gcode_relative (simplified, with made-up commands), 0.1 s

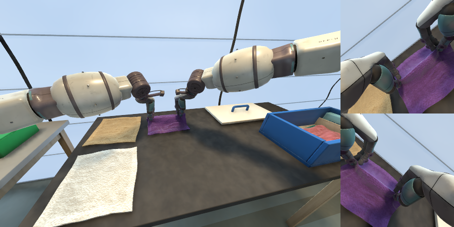R 876 -206 63, 0 -1 -100, 99 17 0, 0, tips 22 52 151, 29 70 154, 6 66 152. L 873 -20 61, 0 0 -100, -99 15 0, 0, tips 22 -50 152, 30 -71 154, 6 -68 152. Base. Head -11 29. Camera 276 -18 405, 86 -17 -48, -20 -98 0

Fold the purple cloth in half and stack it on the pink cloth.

T1 G91 G1 X0.1 Y0.2 Z9.7
T2 G91 G1 X0.2 Y0.0 Z10.2
